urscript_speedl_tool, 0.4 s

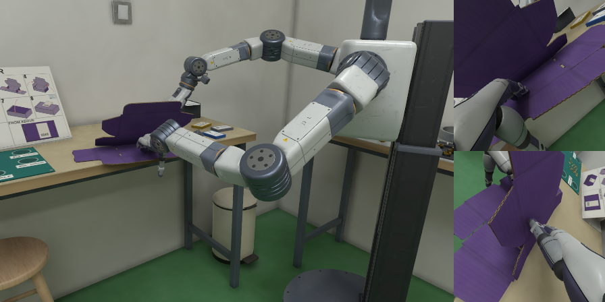R -162 303 1243, 15 97 19, -83 23 -51, 24, tips 56 104 74, 28 133 107, 5 153 102, -17 145 97, -40 123 85. L -222 377 1044, -21 90 38, 42 44 -80, 96, tips 15 12 123, 22 -103 125, 5 -106 125, -13 -107 122, -28 -104 102. Camera 1186, 1 31 95, 100 -3 0

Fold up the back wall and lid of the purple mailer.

speedl(in_tool([-0.057, -0.028, -0.063, -0.43, 0.14, 0.01]), a=5) # right
rq_move(184) # right
set_thumb([0.000, 0.000, 0.000]) # right
set_index([-0.005, 0.020, -0.017]) # right
set_middle([0.000, 0.000, 0.000]) # right
set_ring([0.000, 0.000, 0.000]) # right
set_little([0.000, 0.000, 0.000]) # right
speedl(in_tool([-0.001, 0.001, 0.000, 0.00, 0.00, 0.00]), a=5) # left
rq_move(24) # left
set_thumb([0.000, 0.000, 0.000]) # left
set_index([0.000, 0.000, 0.000]) # left
set_middle([0.000, 0.000, 0.000]) # left
set_ring([0.000, 0.000, 0.000]) # left
set_little([0.000, 0.000, 0.000]) # left
